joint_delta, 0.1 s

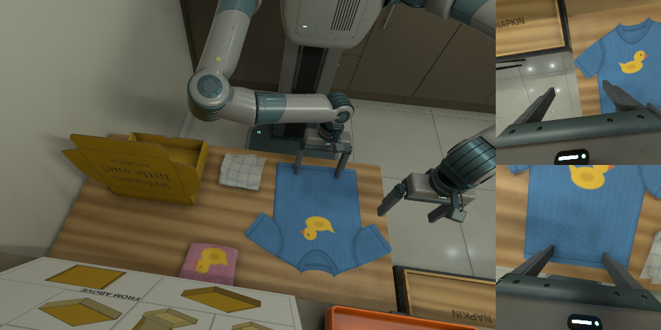R joints 77 12 -103 115 -119 84 -74, 474 35 16, 18 0 -98, 2 -100 0, 120. L joints 97 40 -106 95 -86 77 -126, 643 245 132, 0 0 -100, 0 -100 0, 120. Torso joints 697. Base. Camera 979 -135 835, -52 -6 -85, -13 99 1

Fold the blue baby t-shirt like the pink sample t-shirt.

R492499494508497503510500 L500500500499500500500500 B500500500
